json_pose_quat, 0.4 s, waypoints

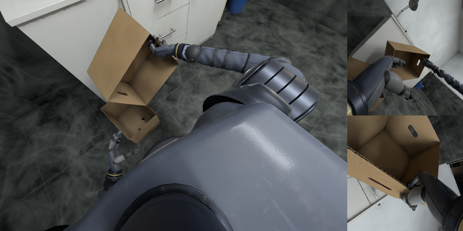R 584 -316 700, 97 -6 23, 16 87 -46, 0, tips 16 36 124, 21 48 125, 3 50 123, -12 50 121, -27 49 108. L 291 75 551, 9 -99 8, -96 -11 -24, 96, tips 15 12 123, 21 -106 124, 4 -106 125, -13 -107 122, -28 -104 102. Camera 93 -36 1097, 28 -23 -93, -64 -77 0
{"right": {"position": [0.584, -0.316, 0.700], "rotation": [0.753, -0.131, 0.608, -0.214], "gripper": 0.000, "thumb": [0.016, 0.036, 0.124], "index": [0.021, 0.048, 0.125], "middle": [0.003, 0.050, 0.123], "ring": [-0.012, 0.050, 0.121], "little": [-0.027, 0.049, 0.108]}, "left": {"position": [0.291, 0.075, 0.551], "rotation": [0.424, 0.442, -0.517, 0.598], "gripper": 0.096, "thumb": [0.015, 0.012, 0.123], "index": [0.021, -0.106, 0.124], "middle": [0.004, -0.106, 0.125], "ring": [-0.013, -0.107, 0.122], "little": [-0.028, -0.104, 0.102]}}

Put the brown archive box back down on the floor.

{"right": {"position": [0.572, -0.410, 0.664], "rotation": [0.686, -0.102, 0.680, -0.236], "thumb": [0.021, 0.075, 0.103], "index": [0.019, 0.029, 0.115], "middle": [0.005, 0.043, 0.119], "ring": [-0.011, 0.042, 0.117], "little": [-0.027, 0.048, 0.108]}, "left": {"position": [0.290, 0.075, 0.551]}}
